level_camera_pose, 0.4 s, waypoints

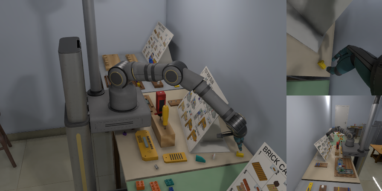R 433 844 1116, 26 96 -8, 30 0 95, 13, tips 13 21 104, 13 57 105, 5 37 63. Base. Camera 901, 0 46 89, 100 1 0
R608711529526596492530500595013t500500500i500500500m500500500 B500500500

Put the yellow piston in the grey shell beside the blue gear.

R609721529526596491531500595013
